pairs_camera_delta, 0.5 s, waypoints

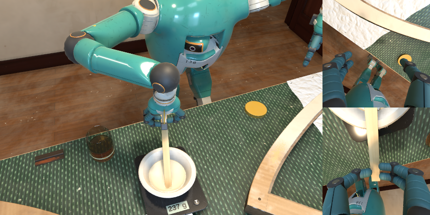R 7 46 819, -1 50 87, -100 4 -3, 13, tips 0 -17 129, 12 13 131, -12 13 130. L 529 -193 917, 1 70 72, -56 60 -58, 110, tips 0 64 145, 12 -63 147, -12 -62 147. Camera 713, -1 -71 -71

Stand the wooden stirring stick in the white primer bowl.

R: position x=+0 y=+7 z=-3 grip=-13 thumb thumb_x=+0 thumb_y=+5 thumb_z=-3 index index_x=+0 index_y=-4 index_z=-2 middle middle_x=+0 middle_y=-3 middle_z=-1 | L: position x=+0 y=+0 z=+0 grip=+1 thumb thumb_x=+0 thumb_y=+0 thumb_z=+0 index index_x=+0 index_y=+0 index_z=+0 middle middle_x=+0 middle_y=+0 middle_z=+0
